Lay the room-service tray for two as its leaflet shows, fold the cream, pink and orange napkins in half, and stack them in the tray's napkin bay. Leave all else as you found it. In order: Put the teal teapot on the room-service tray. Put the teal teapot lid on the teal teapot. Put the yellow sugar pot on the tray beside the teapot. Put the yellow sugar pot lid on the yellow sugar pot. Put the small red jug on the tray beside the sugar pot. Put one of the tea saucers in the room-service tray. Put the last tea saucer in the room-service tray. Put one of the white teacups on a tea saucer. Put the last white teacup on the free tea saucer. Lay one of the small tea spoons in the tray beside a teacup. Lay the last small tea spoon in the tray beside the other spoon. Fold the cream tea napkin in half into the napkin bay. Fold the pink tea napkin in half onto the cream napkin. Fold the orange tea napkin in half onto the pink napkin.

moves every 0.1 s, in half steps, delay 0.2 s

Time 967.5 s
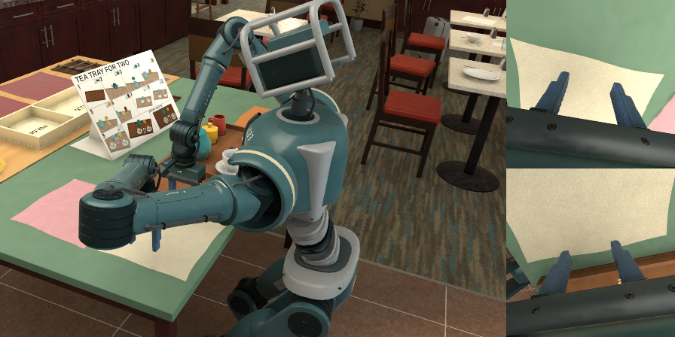C529 R468692530500600500406500535055e494579571 L450691481500600499406500535058e450616410

R500526502 L502528500
R500512500
L500502500
R500500500500498500500
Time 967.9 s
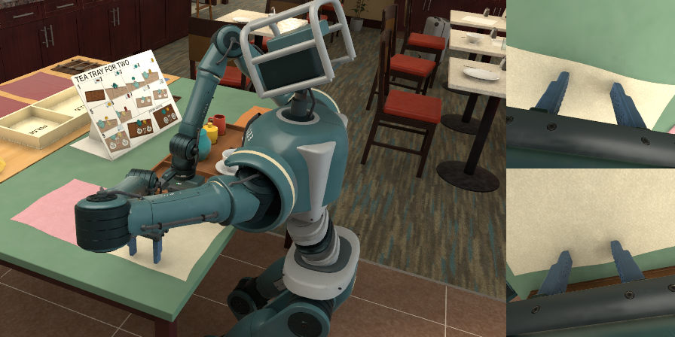C529 R468698530500600500406500535055e492582567 L450698481500600499406500535058e449618411

hold
L500500500
hold
R500506498 L500504500
R502510498 L500506500
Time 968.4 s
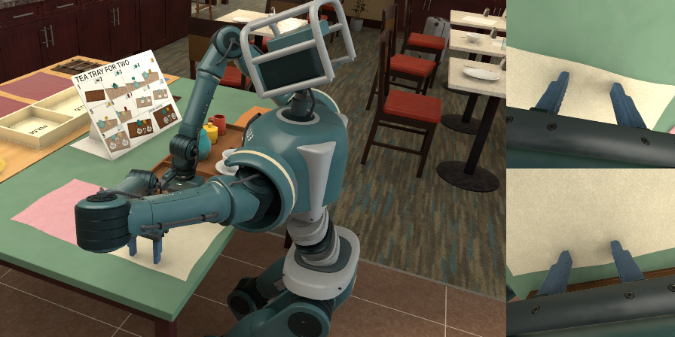C529 R468698530500600500406500534055e492582567 L450698481500600500406500535058e449618411

R502510500 L500506500
R500508500 L500506500
L500506500
R500506500 L500506500
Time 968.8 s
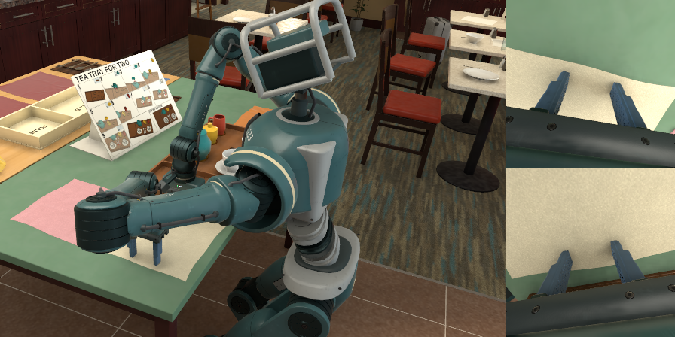C529 R468700530500600500406500534054e491583567 L450699481500600500406500535058e449619411

L500508500500498500497
hold
R500504500 L500506500500500498500
L500504500
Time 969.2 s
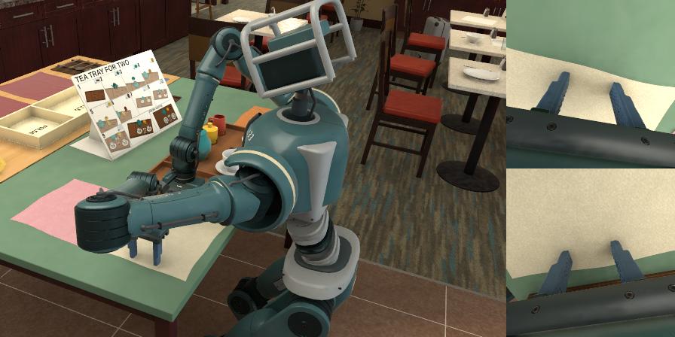C529 R468700530500600500406500534054e491583567 L450699481499600499406500534056e448619411

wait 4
L500506500
hold
hold
R500506500500500500496 L500504500500500498496
hold
hold
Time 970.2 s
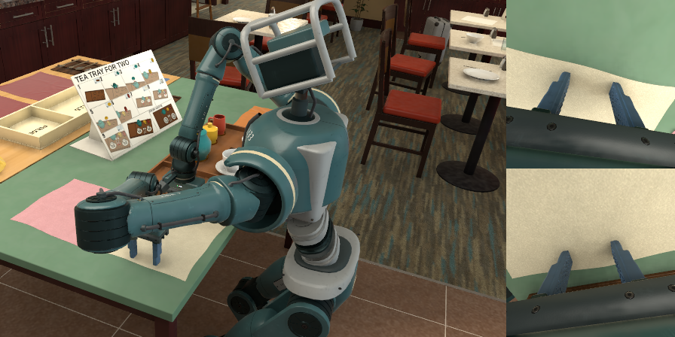C529 R468700530500600500406500534054e491583567 L450699481500600500406500534055e449619411

R500504502 L502506498
R500504502502500500494 L502506498500500500494
hold
R498504500500500500495 L500506500500500498494
